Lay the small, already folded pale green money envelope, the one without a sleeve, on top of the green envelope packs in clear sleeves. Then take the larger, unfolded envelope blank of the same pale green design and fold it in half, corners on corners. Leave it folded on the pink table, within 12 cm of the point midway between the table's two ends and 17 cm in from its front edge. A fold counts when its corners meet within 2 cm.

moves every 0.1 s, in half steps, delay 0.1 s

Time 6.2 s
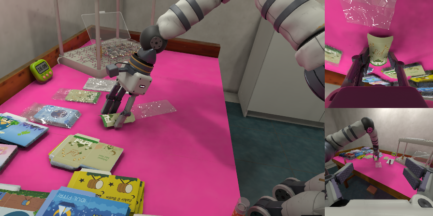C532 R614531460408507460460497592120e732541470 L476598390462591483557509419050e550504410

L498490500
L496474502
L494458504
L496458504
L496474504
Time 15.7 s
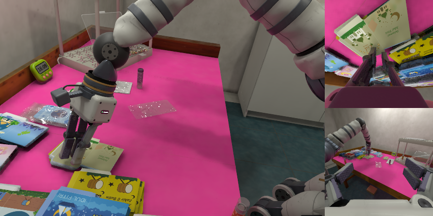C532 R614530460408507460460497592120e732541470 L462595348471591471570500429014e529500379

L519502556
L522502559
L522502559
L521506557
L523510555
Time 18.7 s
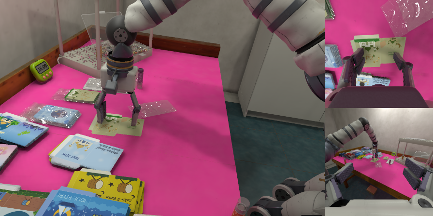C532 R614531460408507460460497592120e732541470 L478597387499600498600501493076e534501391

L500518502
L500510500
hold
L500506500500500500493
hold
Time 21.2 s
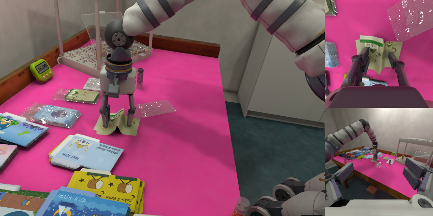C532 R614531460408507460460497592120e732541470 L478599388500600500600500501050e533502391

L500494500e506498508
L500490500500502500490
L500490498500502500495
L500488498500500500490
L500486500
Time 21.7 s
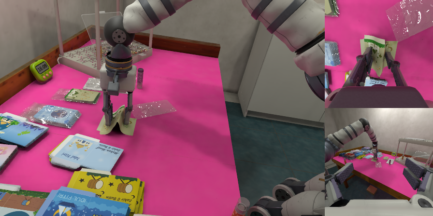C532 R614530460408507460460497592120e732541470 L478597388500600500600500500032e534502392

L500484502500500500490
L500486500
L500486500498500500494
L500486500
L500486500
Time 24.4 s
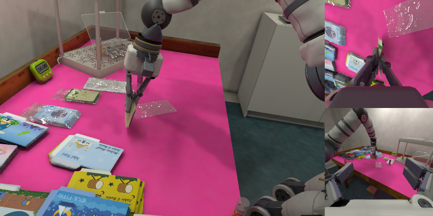C532 R614531460408507460460497592120e732541470 L488585387479597489595523519001e553490400

L536504495489474524500
L538506497489474526500
L540508495489476524500
L540508493487476522500e559522537
L538506493487476522500e540500509
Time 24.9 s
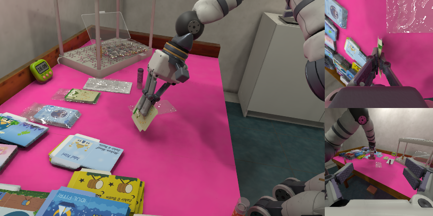C532 R614531460408507460460497592120e732541470 L498587385461588473581546536001e570494413

L534506495491480522500e524486493
L530506499493482520500e514486492
L528506501492482518500e508490494
L528506501493478520500e502494496
L528506499493478524500e500500500
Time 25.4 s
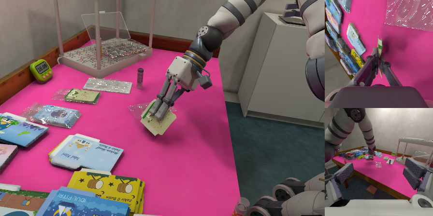C532 R614531460408507460460497592120e732541470 L507588385452577458564564543001e577493414

L528510501493480524500e500508506
L530516505492484518500e500516512
L530524513496490510500e498516512
L528528517e494514510
L526532519e492514508
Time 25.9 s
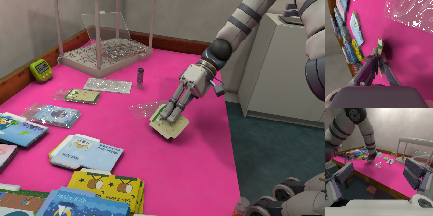C532 R614531460408507460460497592120e732541470 L515592386447566447547575547001e578495416

L520528519500500498514e490512506
Le486504500
L500498502500500500530e486492492
L498490498e488484486
L498486498502500500540e490484484
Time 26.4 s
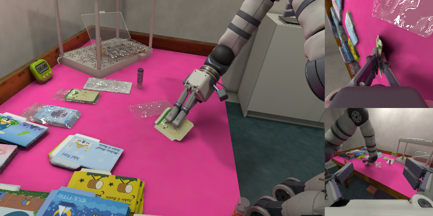C532 R614530460408507460460497592120e732541470 L518596389447566447547575547003e576497416

L500486498500500500538e490482484
L500488498500500500526e490486486
L500494500e492490490
Le496496496
hold
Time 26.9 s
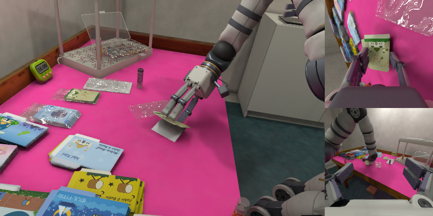C532 R614531460408507460460497592120e732541470 L518593389447567447547575547055e573493413

hold
hold
L519498520504500496500e488484482
L537498535508500492494e475472467
L531494531510500490500e475470463
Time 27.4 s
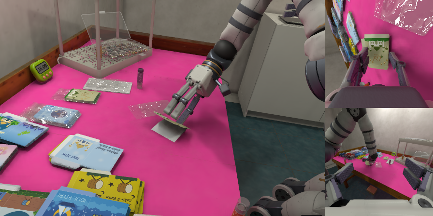C532 R614531460408507460460497592120e732541470 L520593392448568449548573549055e572491412

L514494516512500490500e477474467
L516498498506498484500e429478442
L518500498504500482500e353494394
L502488508514500488494e326516356
L490478512524498487500e362526349
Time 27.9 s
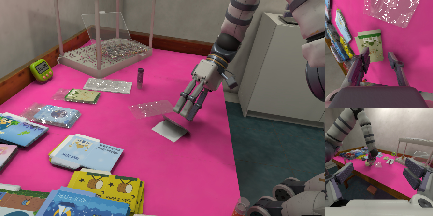C532 R614531460408507460460497592120e732541470 L526592395458578454557563553045e555486396

L494478504526498481493e384550341
L498484496525500477500e400578338
L496488492527500477489e422594348
L498494488525500475500e449598365
L502498484525500475488e471598379
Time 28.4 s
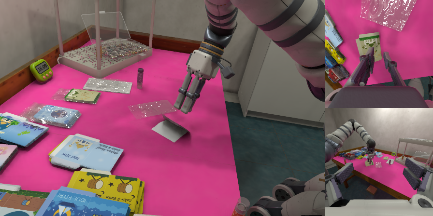C532 R614530460408507460460497592120e732541470 L524587395474593474566537566024e525500355

L501508480523498475500e485602390
L501510478523498475487e499604400
L501514478523500475500e512604410
L504512482521500479500
L502508488514500488500
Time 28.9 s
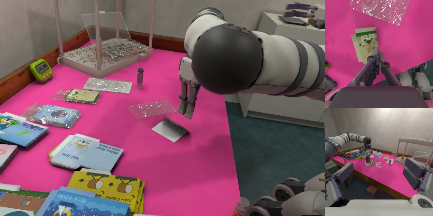C532 R614531460408507460460497592120e732541470 L525588390496600496570505571000e522527326

hold
hold
L484484500508494492510
L468470499518486484511
L460466495523484479500
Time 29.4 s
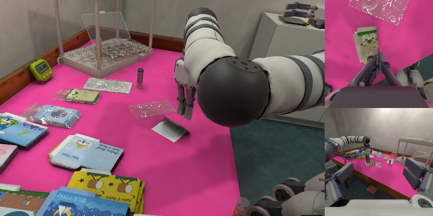C532 R614531460408507460460497592120e732541470 L523587389504600505568494573000e525536320

L462468491523486479516
L468476485525492477500e523530467
L474486481529496477505e527526467
L477492477529498477500
L479492477529500477503
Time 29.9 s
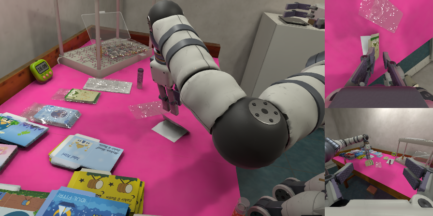C532 R614531460408507460460497592120e732541470 L514580385523593529558463573021e531545312

L479498477529500477500e521516479
L481510476527500477500e520508481
L485524480525500479500e518506484
L492534488524500481495e516504486
L502538502516500490500e508500492
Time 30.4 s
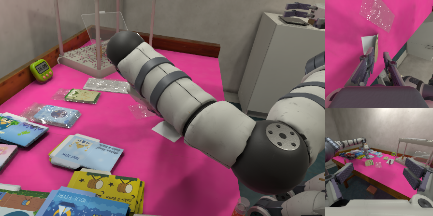C532 R614531460408507460460497592120e732541470 L510583380541576551547435560024e536549307

L512538516506498496485
L521534525
L521530527
L519528524
L517526522
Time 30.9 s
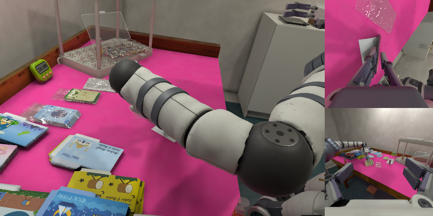C532 R614531460408507460460497592120e732541470 L513592384543572555544430557008e537549306

L514522518
L512518516
L508514512500500502500
L506510508
hold
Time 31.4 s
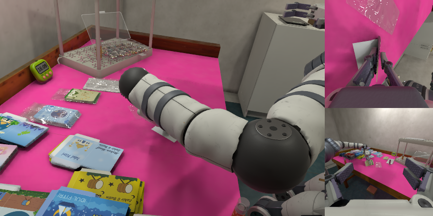C532 R614531460408507460460497592120e732541470 L516597388543572554545431557008e536549306

hold
hold
L500500500500500500492
hold
hold
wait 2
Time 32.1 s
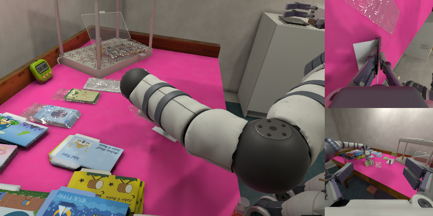C532 R614531460408507460460497592120e732541470 L517598389542572554545431557001e536549306

hold
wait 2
L502496502488500508500
L504494504478500517500
L504492504473500521500
L504494504473500521500
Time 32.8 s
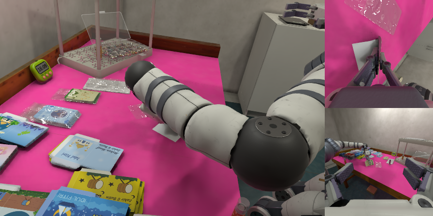C532 R614531460408507460460497592120e732541470 L517597389538579549548438562001e535548307

L504494506473500521500
L504496506473500523500
L502498506473500523500
L504498506473500521500
L504498506473500521500
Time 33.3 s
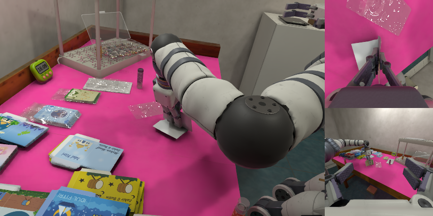C532 R614531460408507460460497592120e732541470 L518596390520594527558466574001e531543312

L504498506473500521500
L504500504471500521500
L504500504471500521500
L504498506473500521500
L504498508475500521500
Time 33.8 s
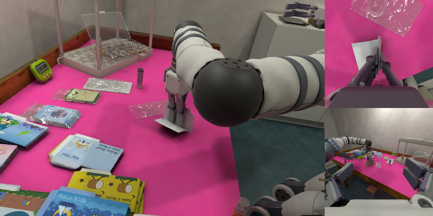C532 R614531460408507460460497592120e732541470 L519595392502600502561497579001e523536323

L506504508484500512500
L506510506
L504512506502500498500
L504512506504502496500
L506512506508502494500
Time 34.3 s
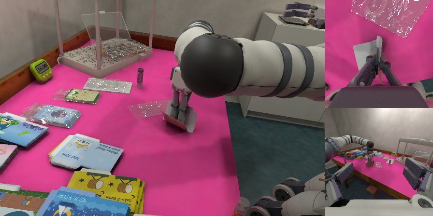C532 R614531460408507460460497592120e732541470 L520597393493599491561512578001e519532332

L506512506510500494500
L504512504510500494500
L502512504510500492500
L502512502508500494500
L500510502
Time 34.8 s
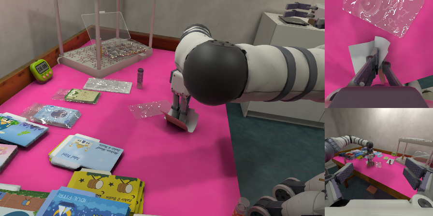C532 R614530460408507460460497592120e732541470 L521598395498600498562503579001e520534329

hold
hold
hold
hold
L500502500506500496500
L498498498510500492500
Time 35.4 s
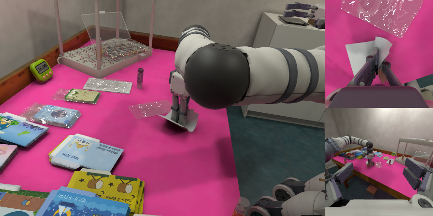C532 R614531460408507460460497592120e732541470 L521599395499600500562501579001e521534328

L496490494516500486500
L496484494522500483500
L496486494526500481500
L496490494524500481500
L496494496516500488500
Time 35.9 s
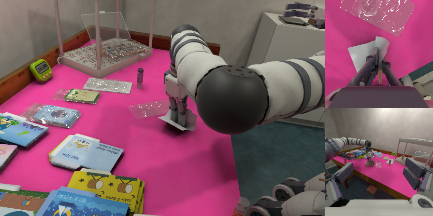C532 R614530460408507460460497592120e732541470 L521596394511598515561481577001e526539318

hold
hold
hold
L498504496512500490500
L496506494523500479500
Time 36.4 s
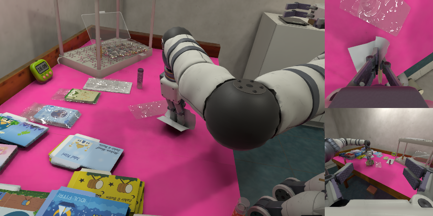C532 R614530460408507460460497592120e732541470 L520595393516596522560473576001e528541315

L494506490529500475500
L494506490529500477500
L494506492529500479500
L494506492526498481510
L496500496516498488508
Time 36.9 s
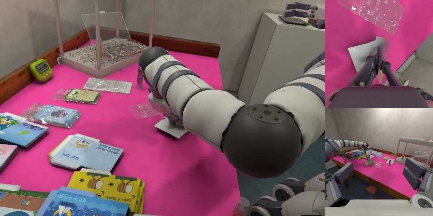C532 R614531460408507460460497592120e732541470 L519597391534583543552445565001e534546308

L500494502506500496516
L502490502
L500488498500500500522
L494476490498500500500
L486464482498500502504
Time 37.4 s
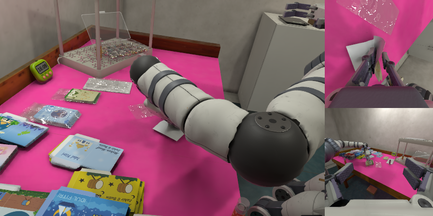C532 R614531460408507460460497592120e732541470 L518595391538578549548437561024e535547307

L477454473496500502500
L475450469494500504496
L479452473488500508500
L483456480482500512489
L492466492476500517500
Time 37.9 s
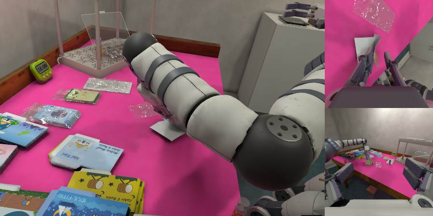C532 R614531460408507460460497592120e732541470 L513584384535582546550442564028e536547306

L502478504473502521484
L508488512469502523500
L510494514469500523497
L512500518469500523500
L517506520471500525494
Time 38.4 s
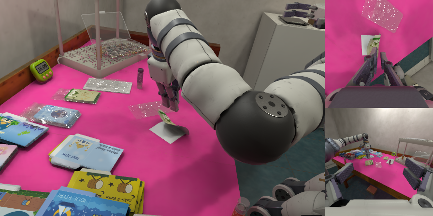C532 R614531460408507460460497592120e732541470 L514578385519595524559470575006e530541312

L517508522471500525500
L517508522473500521500
L510506514482500512500
hold
hold
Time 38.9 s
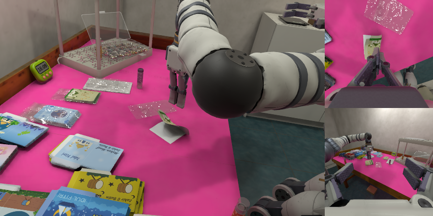C532 R614531460408507460460497592120e732541470 L517580390500600500561500579000e523534323

hold
L504520506500506500500
L510540508500512500500
L510548508500512500500
L508544506500510500500
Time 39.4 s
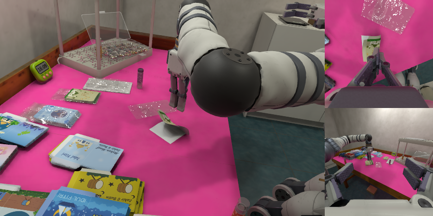C532 R614531460408507460460497592120e732541470 L518584390499600500565501576000e523534324

L504538502
L500532498
L496524496
L494516494
L492512490
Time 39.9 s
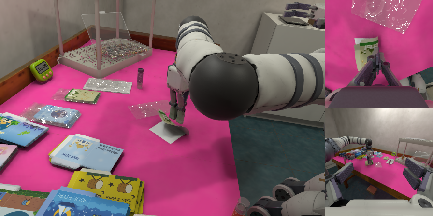C532 R614531460408507460460497592120e732541470 L519594391500600499568501573000e523536324

L492514488
L492514490
L494514492
L494514494
L496514496
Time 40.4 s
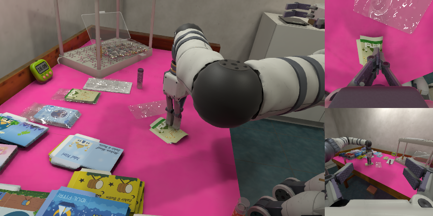C532 R614531460408507460460497592120e732541470 L517597388500600500568501573000e524537321

L498510500
L500508500
hold
L502504500
L504494500
L508482500
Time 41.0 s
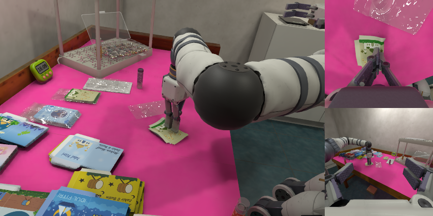C532 R614531460408507460460497592120e732541470 L517599388499600500568501573000e524538321

L516472500
L522472497
L524476495
L522478497
L514488498
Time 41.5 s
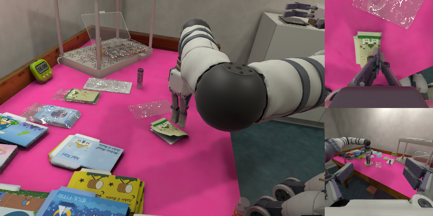C532 R614531460408507460460497592120e732541470 L521593387499600500568501573000e525537320

L506496500
hold
hold
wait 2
L502510500
L504520500
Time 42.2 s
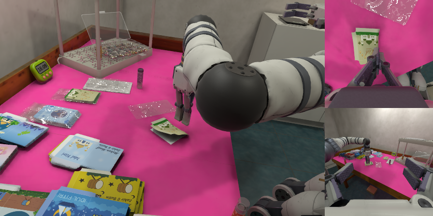C532 R614531460408507460460497592120e732541470 L523592387499600500568501573000e525537320

L506524500
L506522500
L504516500
L500514500
L498512498
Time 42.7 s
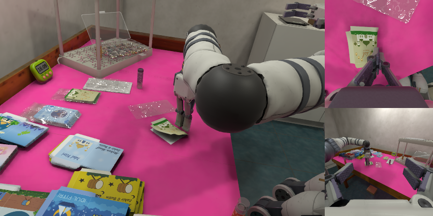C532 R614531460408507460460497592120e732541470 L524597387499600499568501573000e525538320

L498512498
L498510498
L498510498
hold
L500504500
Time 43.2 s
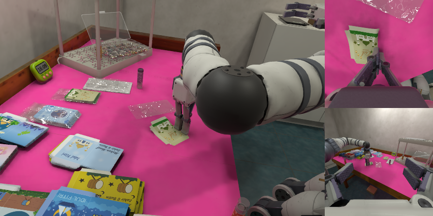C532 R614530460408507460460497592120e732541470 L523599387499600500568501573000e525538320

L498490502
L496474506
L492464512
L488466516
L492478512
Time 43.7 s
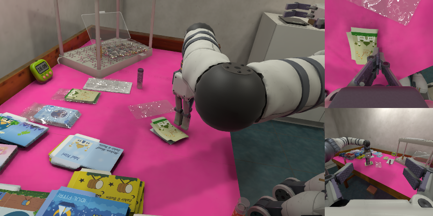C532 R614531460408507460460497592120e732541470 L523595388499600500568501573000e524537321

hold
hold
hold
hold
L482502498
L464502499
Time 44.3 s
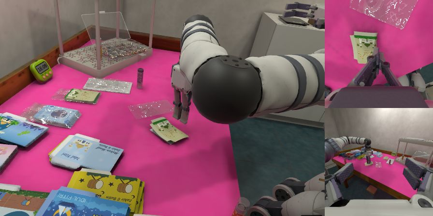C532 R614531460408507460460497592120e732541470 L521592390499600500568501573000e523536322

L458504499
L460508499
L468514497
L478518497
L488518498
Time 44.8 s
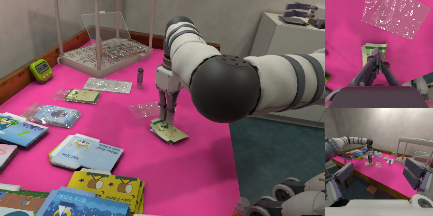C532 R614531460408507460460497592120e732541470 L512594389500600500568500573000e523536323

L496516498
L498516498
L498514498
L498512498
L498510498
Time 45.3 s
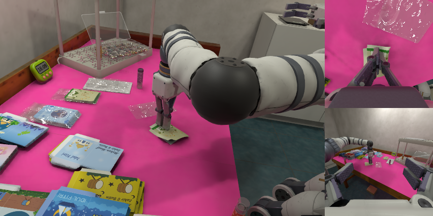C532 R614531460408507460460497592120e732541470 L510599389500600500568501573000e523537323

L500506498
hold
L502490500
L504478502
L512468506
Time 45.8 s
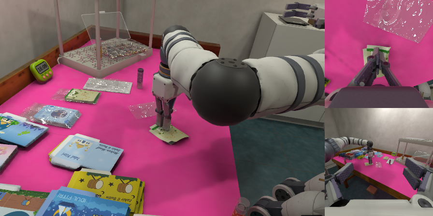C532 R614531460408507460460497592120e732541470 L510598389499600500568501573000e523537322

L520466507
L524468507
L524472507
L516482504
L506494502
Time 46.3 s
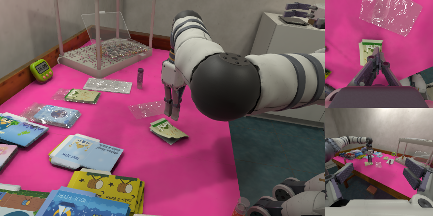C532 R614531460408507460460497592120e732541470 L516590390499600500568501573000e523535323

hold
hold
L514508494
L530514489
L534520485
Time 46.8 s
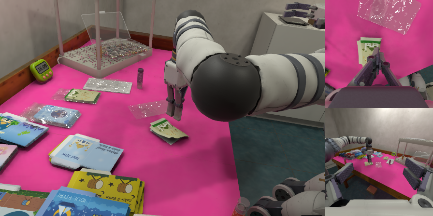C532 R614531460408507460460497592120e732541470 L518591389499600500568501573000e523535323

L530524487
L522526491
L514524494
L506520496
L500516498
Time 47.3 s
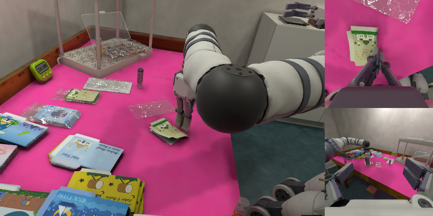C532 R614531460408507460460497592120e732541470 L524597387499600500568501573000e525538320

L498512498
L498510498
L498508498
L500508500
L500506500
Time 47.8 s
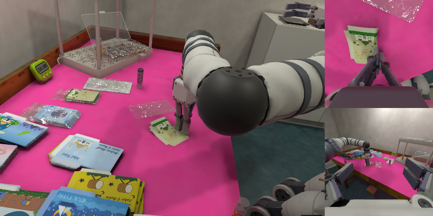C532 R614530460408507460460497592120e732541470 L523599387499600500568501573000e525538319

L500504500
L502488502
L504470504
L508454508
L512450508
L510466506
